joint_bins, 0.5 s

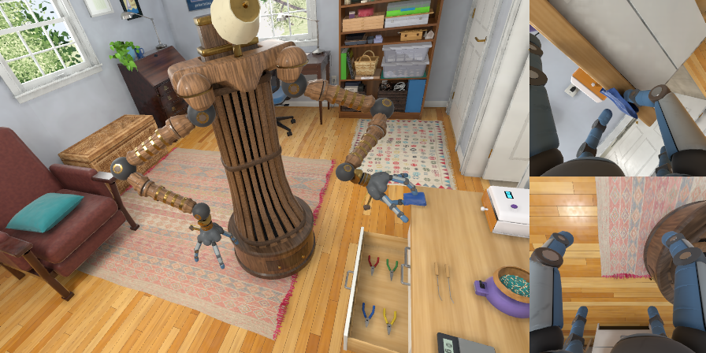R joints 98 74 -145 128 38 -64 -39, 291 -399 517, 0 0 -100, 0 100 0, 195, tips 0 -110 179, 109 0 179, 0 109 179, -109 0 179. L joints 59 72 -118 118 -4 -105 113, 700 422 789, 66 66 -35, -24 -25 -94, 38, tips 0 29 179, 146 0 157, 0 -29 179, -145 0 158. Torso joints 190. Camera 1330 -375 1632, -78 23 -58, 39 91 -16

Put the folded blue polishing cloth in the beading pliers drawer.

128 128 128 128 128 128 128 255 128 128 128 128 128 128 128 128 128 128 128 128 127 128 127 128 127 126 128 34 128 123 128 128 128 128 128 133 128 128 128 128 128
